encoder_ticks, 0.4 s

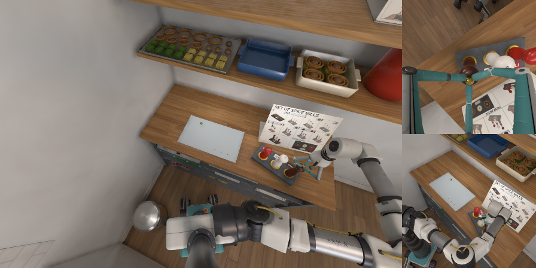R joints 52 122 -62 102 -72 80 162, 247 -617 169, 0 0 -100, 100 3 0, 13, tips 0 -12 168, 12 7 167, -11 7 168. Torso joints 362. Base. Camera 65 -19 1010, 48 -4 -87, -10 -100 -1
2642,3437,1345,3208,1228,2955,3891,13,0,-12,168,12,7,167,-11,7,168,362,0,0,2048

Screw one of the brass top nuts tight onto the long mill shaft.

2647,3435,1348,3211,1222,2960,3879,10,0,-11,168,11,7,167,-10,7,168,362,0,0,2048
